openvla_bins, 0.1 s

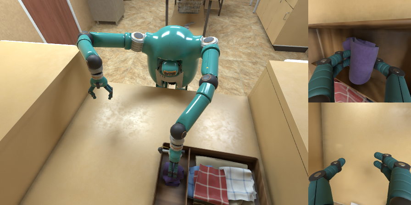R -309 -36 953, -7 69 72, 99 -5 15, 69, tips 0 -44 146, 12 43 147, -12 42 147. L 95 343 804, -5 92 40, 22 -38 90, 41, tips 0 30 146, 12 -27 147, -12 -28 146. Base. Camera 878, -5 -64 -77

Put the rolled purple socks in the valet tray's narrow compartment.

128 128 128 128 128 128 140 128 128 128 128 128 128 128 128 128 128 128 128 129 128 128 96 128 128 128 128 127 128 128 127 128 128 128 128
